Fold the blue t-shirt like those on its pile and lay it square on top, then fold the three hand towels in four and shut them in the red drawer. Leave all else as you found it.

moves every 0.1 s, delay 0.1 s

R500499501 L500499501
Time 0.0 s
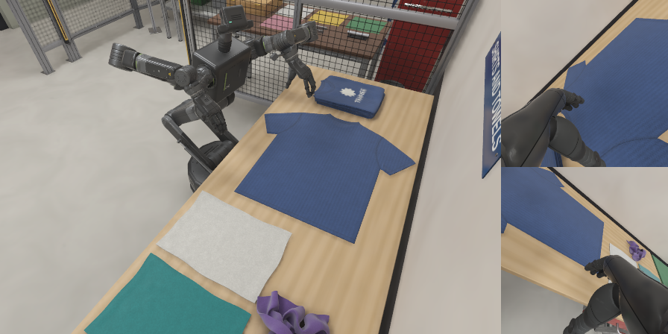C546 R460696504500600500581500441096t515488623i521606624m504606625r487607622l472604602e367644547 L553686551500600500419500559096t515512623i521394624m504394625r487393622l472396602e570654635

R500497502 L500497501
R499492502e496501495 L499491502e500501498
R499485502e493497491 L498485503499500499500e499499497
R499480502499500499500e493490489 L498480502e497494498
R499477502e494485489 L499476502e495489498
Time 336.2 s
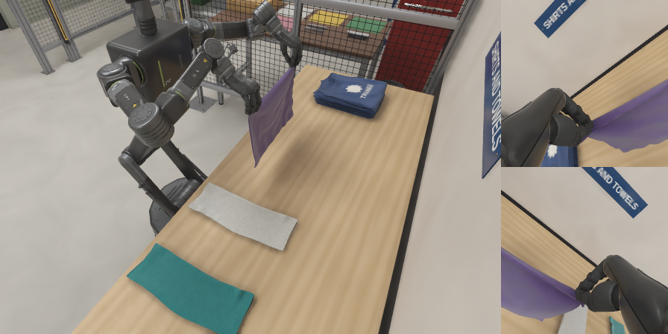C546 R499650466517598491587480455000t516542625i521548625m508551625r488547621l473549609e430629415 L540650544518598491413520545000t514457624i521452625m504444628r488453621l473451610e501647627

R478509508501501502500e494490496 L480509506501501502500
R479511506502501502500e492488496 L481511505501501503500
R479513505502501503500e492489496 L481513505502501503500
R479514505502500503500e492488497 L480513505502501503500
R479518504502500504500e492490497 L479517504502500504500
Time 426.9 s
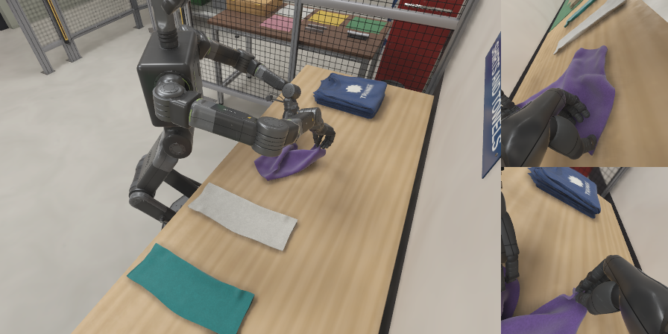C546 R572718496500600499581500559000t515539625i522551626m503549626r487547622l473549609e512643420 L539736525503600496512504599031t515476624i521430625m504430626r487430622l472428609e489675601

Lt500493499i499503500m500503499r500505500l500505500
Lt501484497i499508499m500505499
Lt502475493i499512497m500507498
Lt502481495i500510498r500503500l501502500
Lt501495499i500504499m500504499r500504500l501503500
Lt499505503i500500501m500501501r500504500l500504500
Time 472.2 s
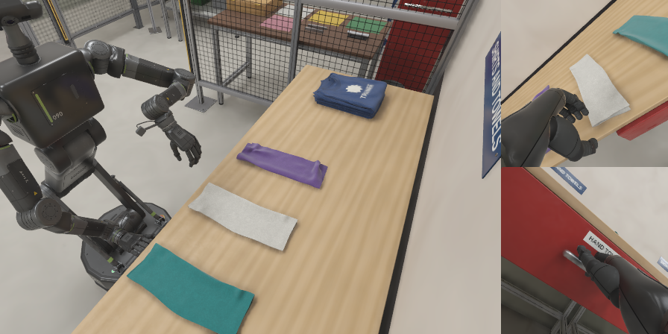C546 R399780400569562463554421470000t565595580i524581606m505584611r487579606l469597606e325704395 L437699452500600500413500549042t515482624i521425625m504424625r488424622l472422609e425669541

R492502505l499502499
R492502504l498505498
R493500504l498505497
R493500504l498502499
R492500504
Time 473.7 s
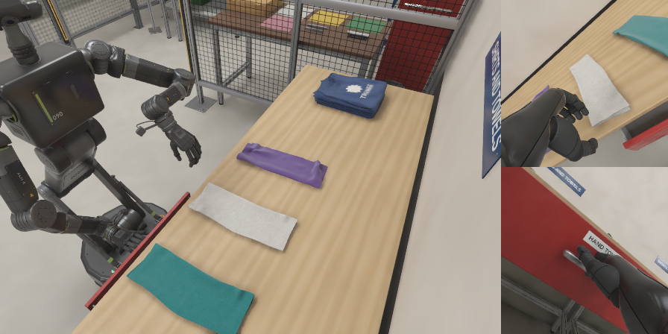C546 R391780404569562463554421470000t565595580i524581606m505584611r487579606l469597606e320705394 L437699452500600500413500549042t515482624i521425625m504424625r488424622l472422609e425669541

R493500504l497497502
R492500504l499494503
R492500504l501494503
R492500504l502495502
R492501504l503497501
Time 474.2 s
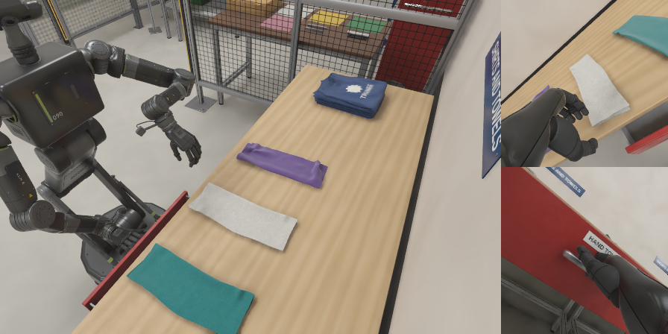C546 R388780406569562463554421470000t565595580i524581606m505584611r487579606l467597606e319705394 L437699452500600500413500549042t515482624i521425625m504424625r488424622l472422609e425669541

R492502504l504501499e500501503
R493502504l503504498
R493502505l501507496
R494502504l498508495
R496500503i499499499l495506496
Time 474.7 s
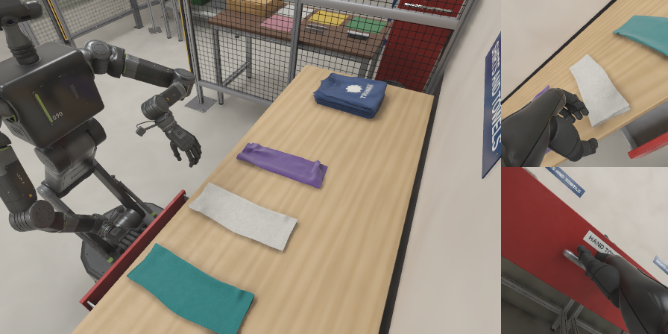C546 R385780407569562463554422470000t565595580i524581606m505584611r487579606l470602603e319705394 L437699452500600500413500549042t515482624i521425625m504424625r488424622l472422609e425669541

Rl493503498
Rl493499500
Rl496497502
R496499502l499497502
R491500504l501498501
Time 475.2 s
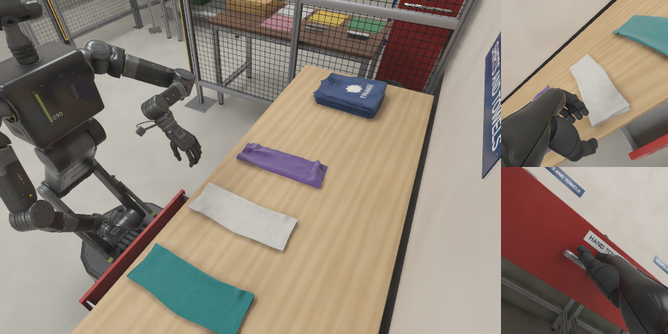C546 R385780408569562463554422470000t565595580i523581605m505584611r487579606l463602604e318705395 L437699452500600500413500549042t515482624i521425625m504424625r488424622l472422609e425669541

R487500506l501499500
R484499508i500498500
R482500509e487504502
R481500509i500499499e484505503
R481500509r500499499
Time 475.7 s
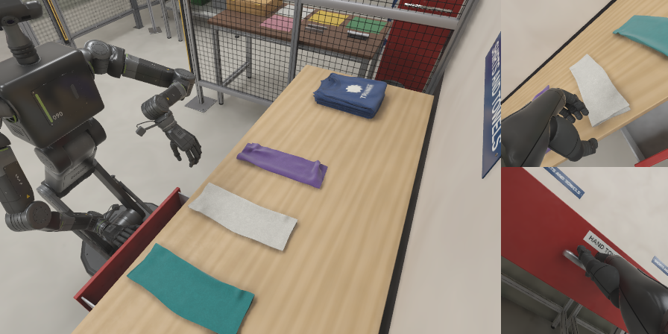C546 R378780411569562463554422470000t565595580i523580606m505584611r487579606l464601604e315706395 L437699452500600500413500549042t515482624i521425625m504424625r488424622l472422609e425669541

R481500509
R481500509500500499500
R480500509r500499500
R481500509e486504505
R482500509e484504505
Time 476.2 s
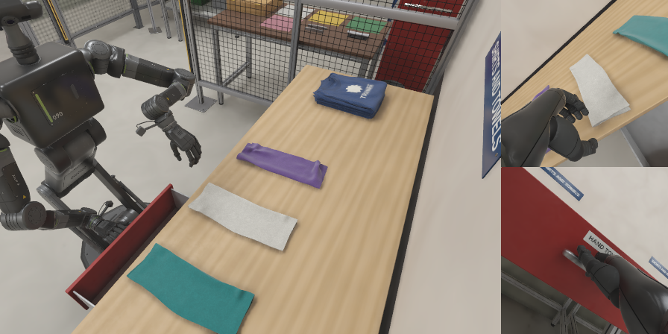C546 R370780416569562463554421471000t565595580i523580605m505584611r487578606l465600604e309708396 L437699452500600500413500549042t515482624i521425625m504424625r488424622l472422609e425669541

R483500508i500499500
R484499507500500499500
R487499506
R492500503i500499499
Ri500499499
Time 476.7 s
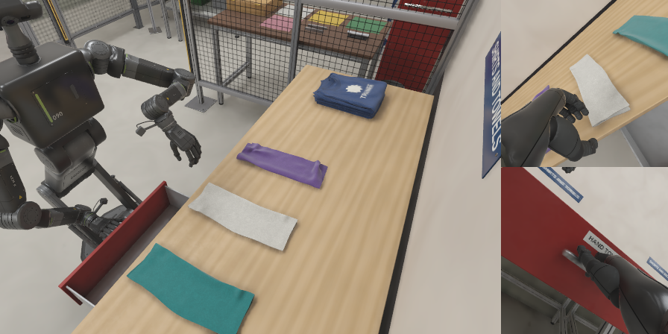C546 R363780419569562463554421471000t565595580i523580605m505584611r487578606l465599605e304709398 L437699452500600500413500549042t515482624i521425625m504424625r488424622l472422609e425669541

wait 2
R498500500
R496500501
R494500502
R492500503501500500500
R492500503i500499499e492501502
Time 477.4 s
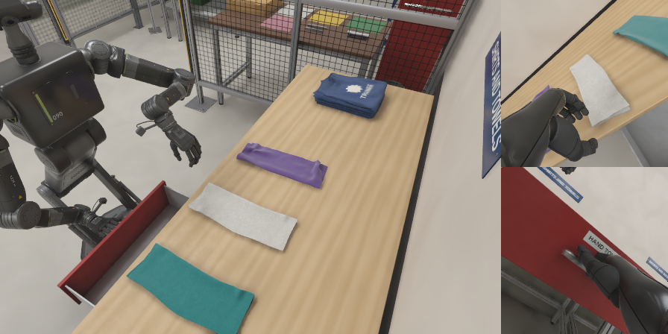C546 R361780420569562463554421471000t565595580i523580605m505584611r487578606l465600605e303709398 L437699452500600500413500549042t515482624i521425625m504424625r488424622l472422609e425669541

R492500503e491501502
R493500502i500498499e493501502
R493500502501500500500e494500502
R493500502e494500502
R493500503
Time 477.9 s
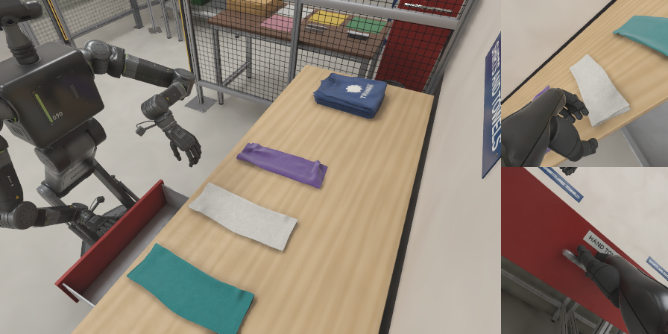C546 R359780421569562463555422471000t565595580i523579605m505584611r487578606l465600605e300710399 L437699452500600499413500549042t515482624i521425625m504424625r488424622l472422609e425669541

R493500502
R493500502
R492500503501500500500
R492500503r500499499
R492500503
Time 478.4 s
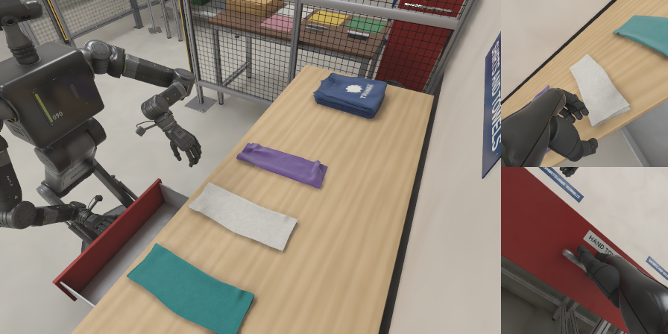C546 R356780423568563463556422470000t565595580i523579605m505584611r487578606l465600605e298710399 L437699452500600500413500549042t515482624i521425625m504424625r488424622l472422609e425669541

R493500502
R493500502501500500500l498501499
R493500502
R493500503
R493500503
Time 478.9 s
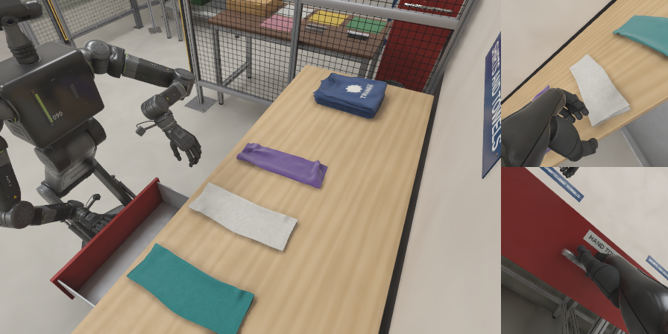C546 R353780424568564463556423470000t565595580i523579605m505584611r487577605l465599605e296710400 L437699452500600500413500549042t515482624i521425625m504424625r488424622l472422609e425669541

R493500503501500500500l499502499
R493500503e491500502
R493500502e490501503
R492499502i500499500l499499500e491500503
R493499503e494500502
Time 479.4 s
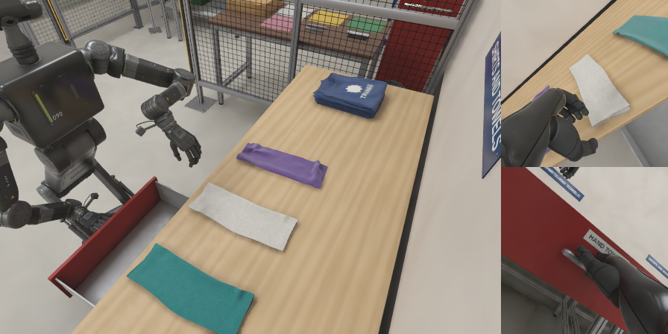C546 R350780426568564464556423469000t565595580i523579605m505584611r487577605l464601604e293710400 L437699452500600500413500549042t515482624i521425625m504424625r488424622l472422609e425669541

R493499503500500500500
R494499502r499499500
R493499502
R493499503500500500500
R493499503
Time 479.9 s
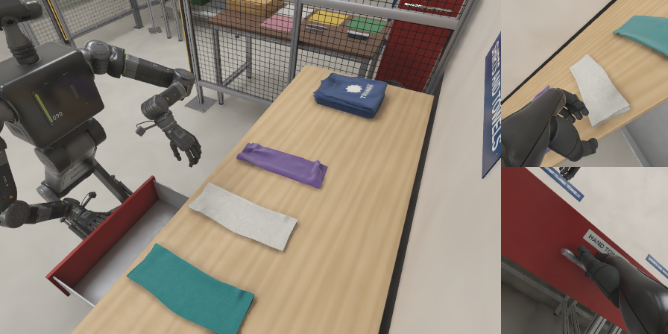C546 R347780427567565464557424469000t565595580i524579605m505584611r486577606l463600604e291710401 L437699452500600500413500549042t515482624i521425625m504424625r488424622l472422609e425669541

R493499503
R493499503500500500500
R493499503
R493499503e492500503
R494499503501501500500e491500503
